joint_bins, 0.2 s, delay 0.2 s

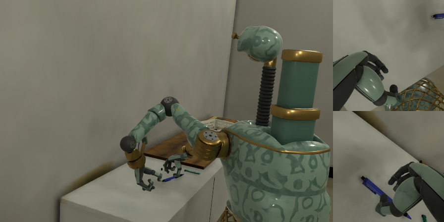R joints 84 -12 76 64 56 49 -112, 439 152 21, -2 11 -99, 89 45 3, 14, tips 14 20 91, 14 59 92, 5 36 62. L joints 115 10 -66 118 -113 81 128, 220 290 80, -25 -85 -46, -40 -34 85, 18, tips 14 -18 91, 14 -61 92, 6 -36 62. Torso joints 259. Camera -885 699 588, 92 -35 -19, -34 -94 8

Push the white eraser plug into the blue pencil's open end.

139 134 133 145 133 138 134 68 128 128 128 128 128 128 128 128 128 128 128 128 128 128 128 128 59 128 128 128 128 128 128 128 128 128 128
